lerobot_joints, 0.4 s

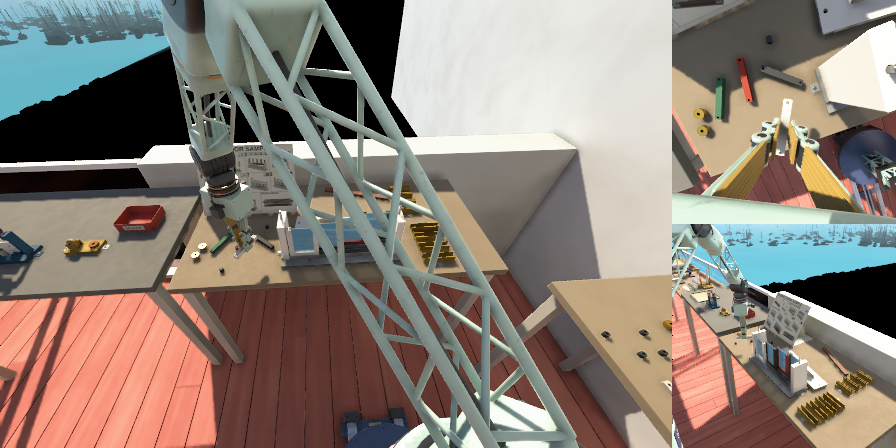R joints -37 45 98 0 36 65, 684 485 113, 1 1 -100, -48 -88 -1, 15. Torso joints 149. Base. Camera 62 205 783, 72 -5 -69, -7 -100 0
{"j1.pos": -36.6, "j2.pos": 45.3, "j3.pos": 98.0, "j4.pos": -0.1, "j5.pos": 36.0, "j6.pos": 65.4, "grip.pos": 8, "t1.pos": 148.6, "forward.pos": 0.0, "left.pos": 0.0, "turn_left.pos": 0.0}

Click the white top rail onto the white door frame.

{"j1.pos": -35.3, "j2.pos": 39.1, "j3.pos": 97.0, "j4.pos": -0.2, "j5.pos": 44.1, "j6.pos": 70.9, "grip.pos": 0, "t1.pos": 148.6, "forward.pos": 0.0, "left.pos": 0.0, "turn_left.pos": 0.0}
